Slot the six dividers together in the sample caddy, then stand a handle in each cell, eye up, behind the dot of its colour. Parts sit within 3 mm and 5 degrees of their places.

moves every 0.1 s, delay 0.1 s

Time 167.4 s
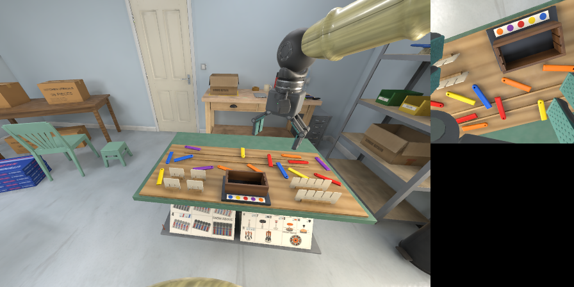C532 R546556348500600500426499567112e592468241 E542532

hold
R500499500
R500496500e500496500
R500491500e500491500
R499487500e500487500
R499485500e500484500
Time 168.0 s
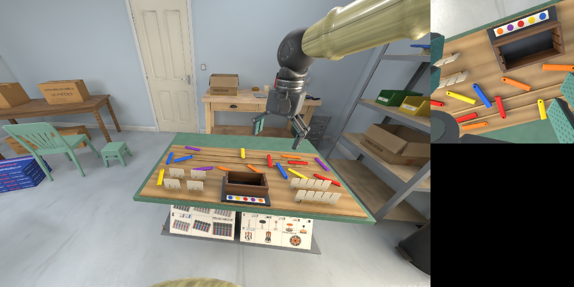C532 R546556348499600500426499567112e592468241 E542532

R500481500e500481500
R500478500e500479499
R500474500e499478498
R499475500e499479499
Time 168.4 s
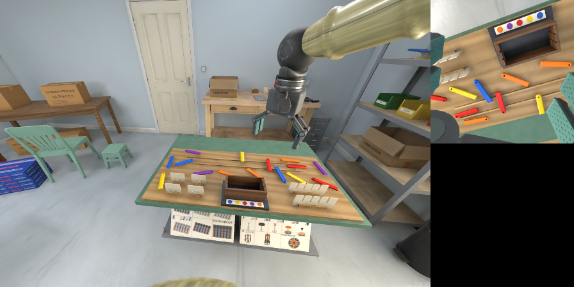C532 R546555348499600500426499567112e592468241 E542532

R499479500e500480500
R500480500e500480500
R500479500e500479500
R500479500e500479500
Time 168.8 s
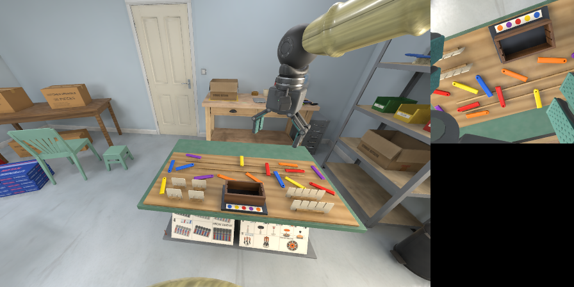C532 R546554348499600500426499567112e592468241 E542532

R500480500e500479500
R500480500e500480500
R500480500e500480500
R500481500e500480500
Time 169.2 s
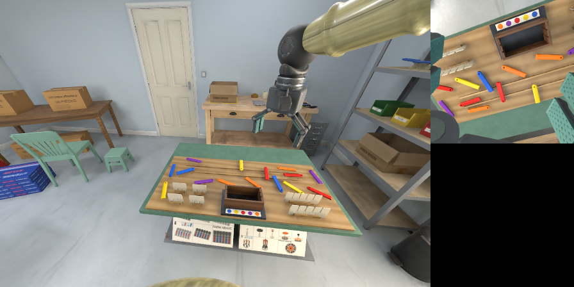C532 R546554348499600500426499567112e592468241 E542532

R500479500e500479500
R499479500e500479500
R499479500e500479500
R500480500e500479500
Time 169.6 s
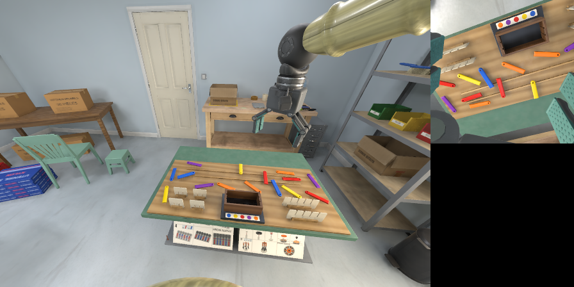C532 R546554348499600500426499567112e592468241 E542532

R500479500e500479500
R500479500e500479500
R500479500e500479500
R500478500e500479500
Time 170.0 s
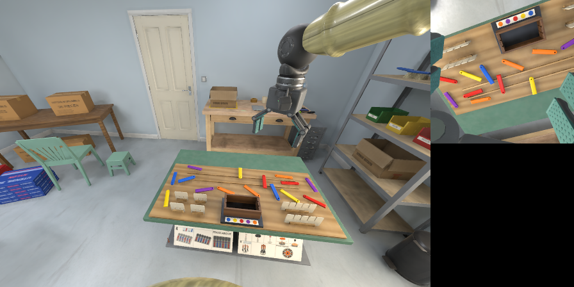C532 R546554348499600500426499567112e592468241 E542532

R499480500e500479500
R499480500e500480500
R500480500e500480500
R500480500e500480500
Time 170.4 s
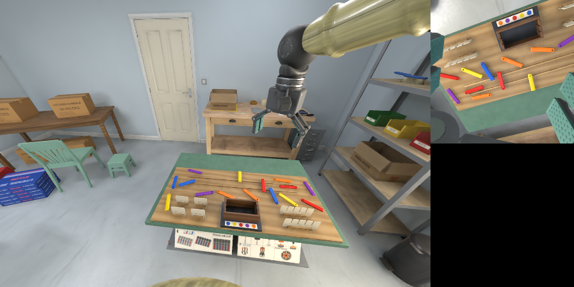C532 R546554348499600500426499567112e592468241 E542532

R500479500e500480500
R500480500e500480500
R499480500e500480500
R499480500e500480500
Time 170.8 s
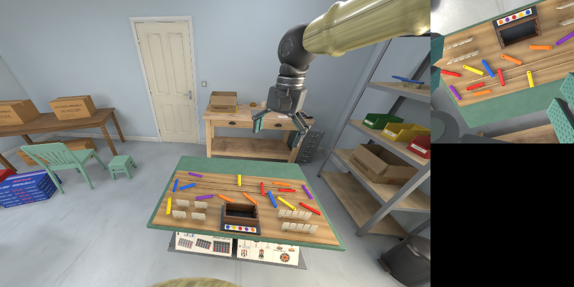C532 R546554348499600500426499567112e592468241 E542532

R500481500e500480500
R500481500e501480500
R500482500e501480501
R500486500e501481502
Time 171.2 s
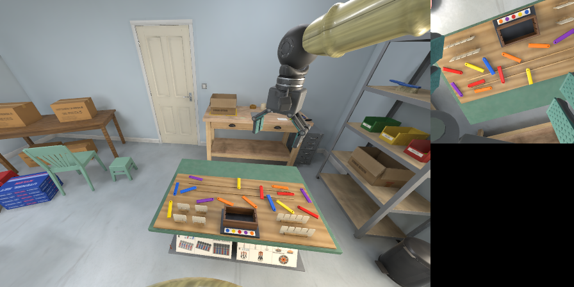C532 R546555348499600500426499567112e592468241 E542532

R500490500e501486501
R499494500e500493500
hold
R500498500
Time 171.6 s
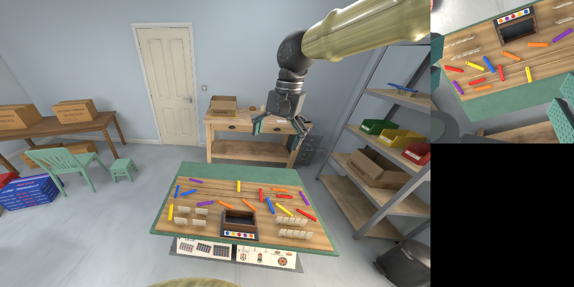C532 R546556348499600500426499567112e592468242 E542532

hold
hold
hold
B501500503
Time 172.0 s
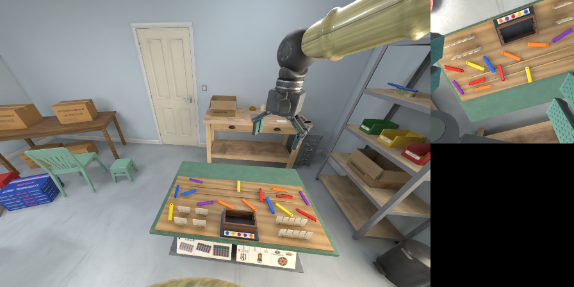C532 R546556348499600500426499567112e592468241 E542532

B504500512
B508500524
R499501502 B511500536
R499501503 B515501546
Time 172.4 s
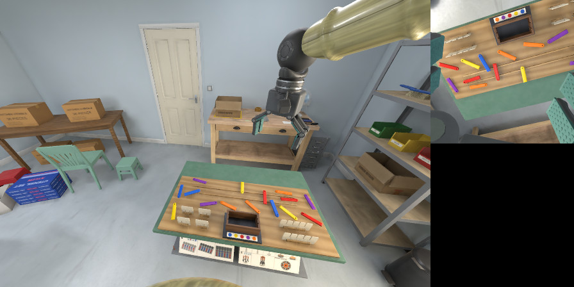C532 R546556348499600501426499567112e592468240 E542532

B518501556
B521501562
R499500501 B523501568
B524502574
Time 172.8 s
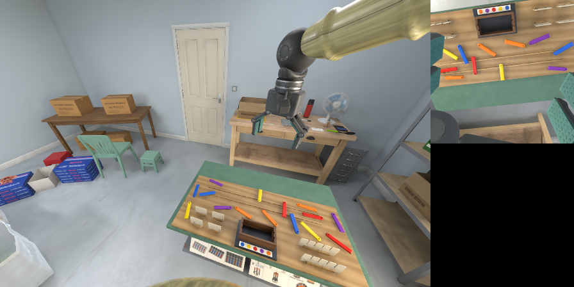C532 R546556348499600500426499567112e592468238 E542532

B525502577
B525502576
B525502574
B524502572
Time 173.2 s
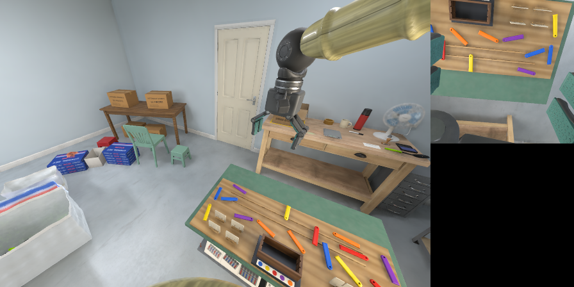C532 R545556348499600500426500567112e591468237 E542532

B522502567
B520501560
B518501552
B514501543
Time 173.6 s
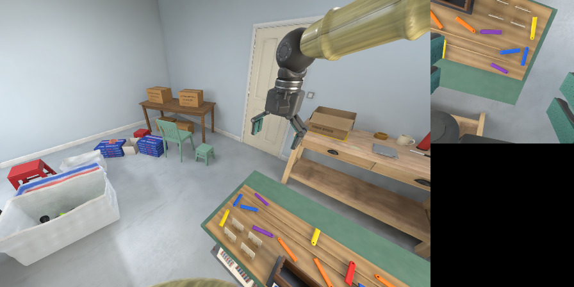C532 R545556348500600500426500567112e592468239 E542532

R500499498 B510501533
R500499498 B507501521
R500499498 B503501510
R501499498
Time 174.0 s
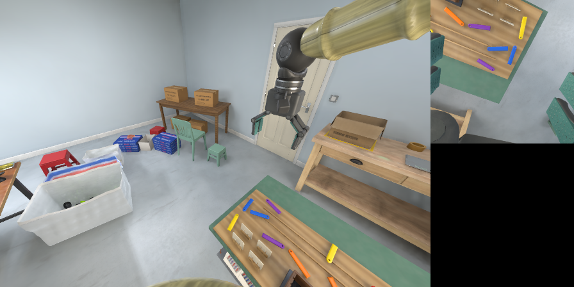C532 R545556348500600500426500567112e592468241 E542532

hold
hold
hold
hold
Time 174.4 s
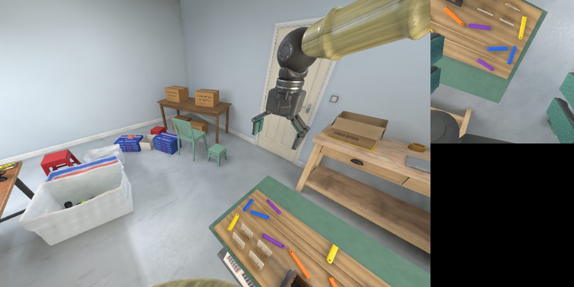C532 R546556348499600500426499567112e592468241 E542532

hold
hold
B500500500 E499501
E485506
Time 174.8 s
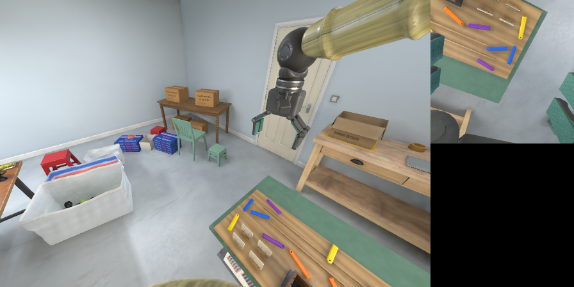C532 R546556348499600500426499567112e592468241 E542532

E458517
E424532
E393545
E371555
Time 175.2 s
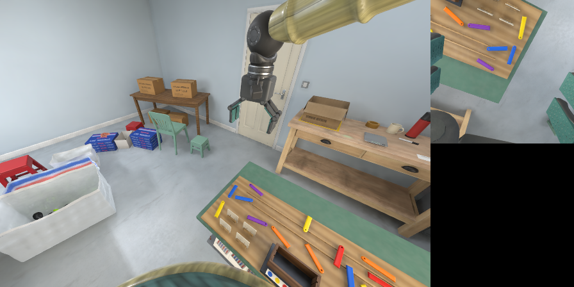C537 R521554356499600500414499551112e588466261 E530537

E363558
E369556
E388547
E419534
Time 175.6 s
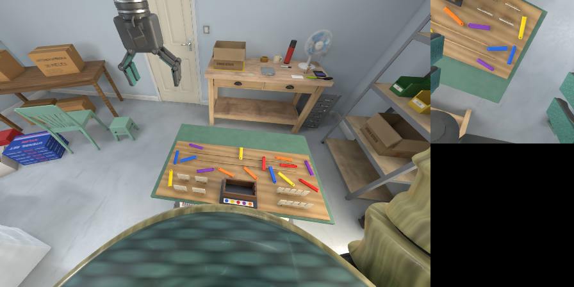C551 R448549351499600500400499496112e556462308 E497551

hold
hold
hold
hold
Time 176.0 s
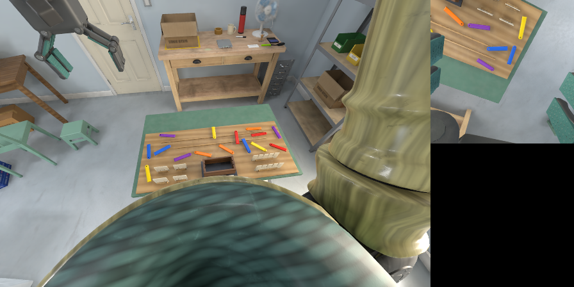C556 R424548339499600500403499475112e539460320 E485556

hold
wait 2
R504504501500499500500
R510508503500497500500
R520515507500494500500
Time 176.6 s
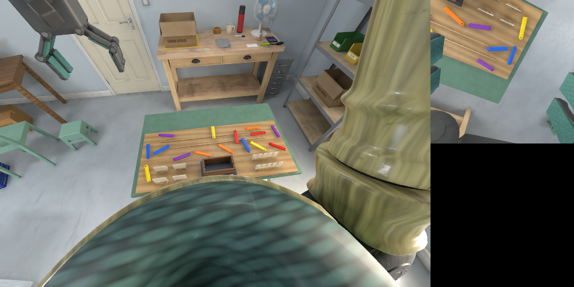C556 R425549339500600500404500473112e539460320 E485557

R529523511500490500500e525509516
R539532514500487500500e533513522
R547538517500485500500e539516524
R550540518500484500500e543519523
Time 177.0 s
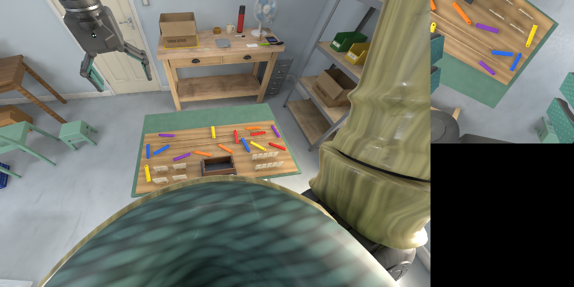C556 R439561344499600500409499458112e549464327 E485557

R551541517500484500500e543522522
R552542516500484499500e544523521
R552543516500484499500e544524519
R552542515500484499500e544526516
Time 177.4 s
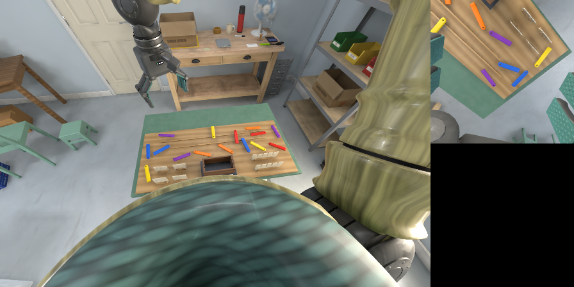C556 R462579351499600499422499437112e569473337 E485557

R552542515500483500500e544528514
R552542514501483500500e545529512
R552542513501484499500e544530509
R552543512500484499500e544532506
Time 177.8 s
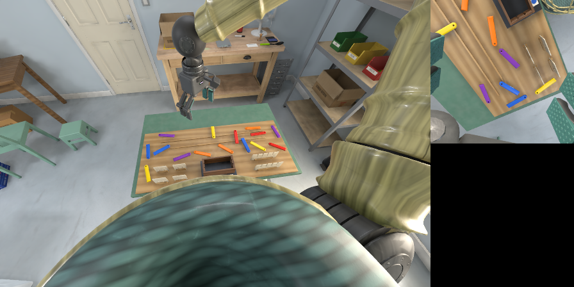C556 R484598357499600500441499419112e589486343 E485557

R551543511500484499500e544533504
R552542510501485499500e545533500
R553542509501485499500e545533497
R553543507500485499500e544534494
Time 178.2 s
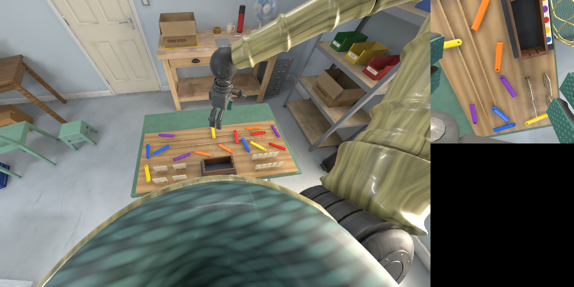C556 R507617362499600500462499407112e609501345 E485557

R552544506500486499460e544535491
R552544504501486499460e543536487
R553543503501487499460e542536483
R553543501500488499460e541536480
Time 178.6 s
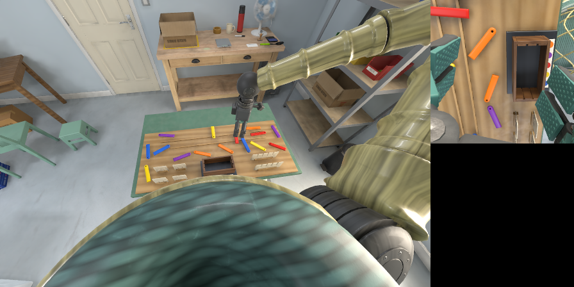C556 R531637364499600499484499401078e629517341 E485557

R553544498500488499461e541537476
R552545496501489499500e540538473
R552544495501491499500e539539469
R552543494501492499500e537539465
